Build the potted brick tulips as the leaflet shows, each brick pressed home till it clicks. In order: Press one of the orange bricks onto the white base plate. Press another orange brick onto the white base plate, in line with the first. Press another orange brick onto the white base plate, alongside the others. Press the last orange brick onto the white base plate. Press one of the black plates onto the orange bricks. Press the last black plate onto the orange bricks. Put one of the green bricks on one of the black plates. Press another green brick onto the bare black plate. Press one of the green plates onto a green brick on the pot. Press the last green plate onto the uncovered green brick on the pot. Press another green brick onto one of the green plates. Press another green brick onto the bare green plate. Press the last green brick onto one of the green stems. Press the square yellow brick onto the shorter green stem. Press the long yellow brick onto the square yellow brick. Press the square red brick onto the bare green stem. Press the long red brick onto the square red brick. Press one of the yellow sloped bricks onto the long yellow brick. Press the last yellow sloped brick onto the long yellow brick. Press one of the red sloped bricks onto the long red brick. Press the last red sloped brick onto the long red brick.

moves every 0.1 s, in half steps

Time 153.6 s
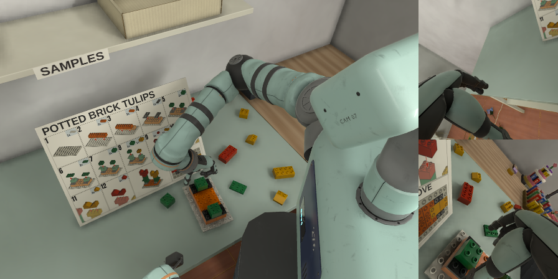C548 R502699388499600500590501543059t513491604i514588604m505538569e527634427 L466662288500600500599500485081t513510603i518411604m503410605e481624210

Rm500499494
hold
R513492501500494500500t500505501i500495501
R533484503500480500500t500509500i500490496
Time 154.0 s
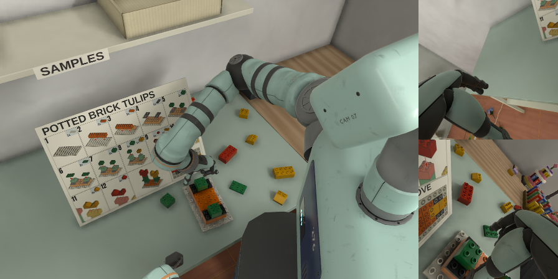C548 R503699388499600500589501545058t513490604i513586605m505537563e528634427 L466662288500600500599500485081t513510603i518411604m503410605e481624210

R550486505500470500500t500512495i500488491
R562498508500466500500t500513489i500491489
R568510506501464498500t500512487i500492488
R566518505501464498500t500507491i500497494e532510509
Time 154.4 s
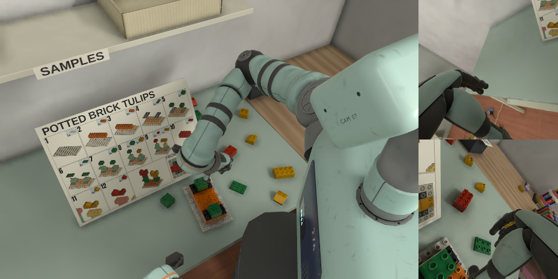C548 R516698389499600500575501566034t513507595i513571595m505537563e535633431 L466662288500600500599500485081t513510603i518411604m503410605e481624210

R563524506501464498500t500504495i500497496
R563528506501464498500t500501499i500500499
R557532505500464500500t500504500i500495498m500500498e535522503
R544538504500466500500t500501500i500499500m501500500e531524499
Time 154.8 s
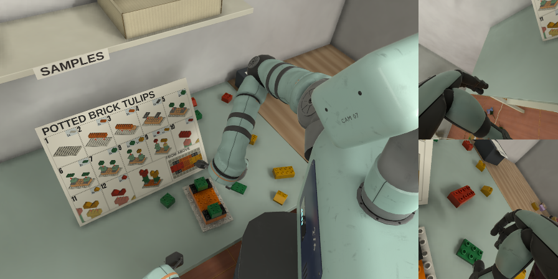C548 R528704391500600500556500583030t513510591i513568591m505537563e543637432 L466662288500600500599500485081t513510603i518411604m503410605e481624210

R529530502501476498500
R513512501500488500500m500500501
hold
hold
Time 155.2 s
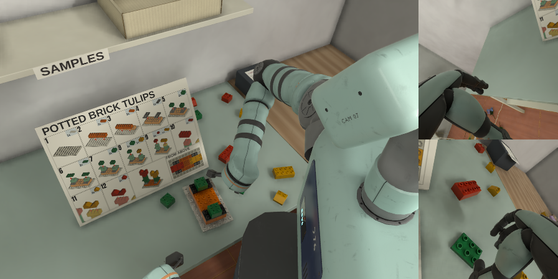C548 R533710391500600500543500590028t513511591i513567591m505537563e547640432 L466662288500600500599500485081t513510603i518411604m503410605e481624210

hold
R503514499
R503532499
R503534499
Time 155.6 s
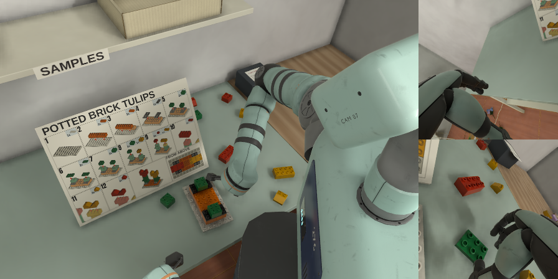C548 R533715391500600500543500590028t513511591i513567591m505537563e548643431 L466662288500600500599500485081t513510603i518411604m503410605e481624210

R503528499
R503520499
R501514498t500503499i500497500
R501508498t500506499i500495500
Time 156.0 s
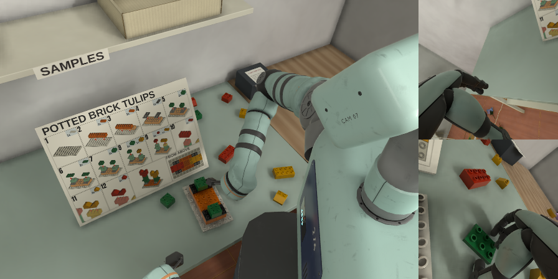C548 R533719391500600500543500590027t513512591i513567591m505537563e550646429 L466662288500600500599500485081t513510603i518411604m503410605e481624210

R500504500
Ri501495500
R501502498i500496501
R501502498500500500500i500496501
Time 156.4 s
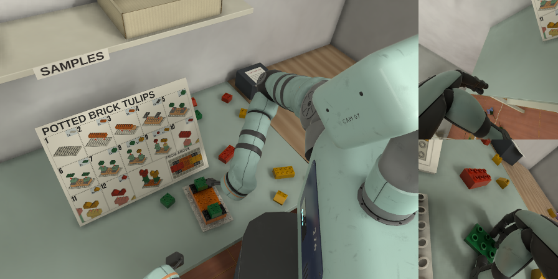C548 R533720391500600500543500590020t513517590i514562590m505537563e550646429 L466662288500600500599500485081t513510603i518411604m503410605e481624210

Rt500496500i500496501
Ri500496501
Ri500496501
Rt500497501i500496501
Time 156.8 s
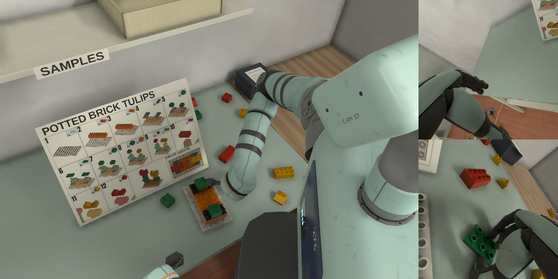C548 R533720391500600500543500590020t513515590i514559591m505537563e550647429 L466662288500600500599500485081t513510603i518411604m503410605e481624210

Ri500496501
Ri500496501
Rt500499500i500500501
Rt501505499i501496498m500500498
R501500498t501511498i502491496m500500497
